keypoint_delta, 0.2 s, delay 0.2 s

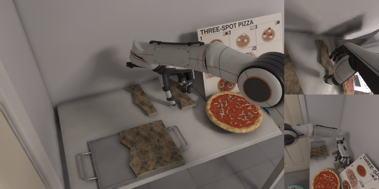R 151 694 751, 32 91 -27, 63 0 77, 76, tips 21 18 177, 35 115 179, 9 115 178, -14 57 94, -30 56 84. Base. Camera 726, -1 68 74, 100 1 0

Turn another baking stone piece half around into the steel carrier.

R505482500493505510492503499t500500500i499499500m500500500r500500500l500500500 B500500500
